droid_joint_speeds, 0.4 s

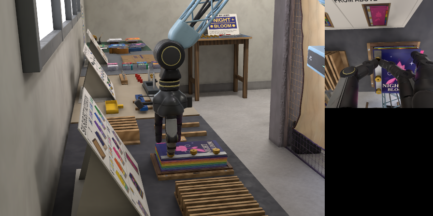R joints -46 53 -20 92 26 39 94, 671 399 87, 0 1 -100, 17 -99 -1, 0, tips 0 -13 173, 30 95 176, 0 10 175, -30 94 176. Torso joints 588. Camera 561 1594 526, 11 -96 -26, -99 -10 -2

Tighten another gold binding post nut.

[-0.26, 0.10, -0.39, 0.01, 0.46, 0.13, 1.44, 1.00, 0.000, 0.000, 0.000, 0.000, 0.000, 0.000, 0.000, 0.000, 0.000, 0.000, 0.000, 0.000, 0.000]
